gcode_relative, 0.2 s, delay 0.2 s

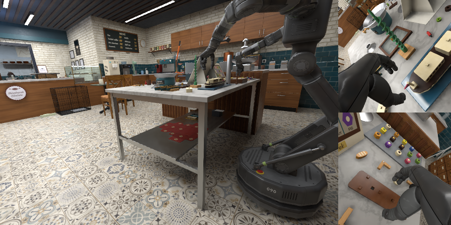R 495 -624 868, 0 1 -100, 4 -100 -1, 71, tips 15 3 124, 24 90 125, 6 89 126, -10 40 66, -21 39 59. L 461 230 950, 0 0 -100, -94 34 0, 56, tips 15 -11 124, 24 -82 125, 7 -82 125, -10 -40 66, -21 -39 59. Base. Camera -9 1212 934, 63 -73 -27, -77 -64 -4

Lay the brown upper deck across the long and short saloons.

T1 G91 G1 X0.5 Y-0.2 Z-4.0 A0.1 B-0.1 C-0.2 S71.9
T2 G91 G1 X0.0 Y0.0 Z0.0 A0.0 B0.0 C0.0 S55.9
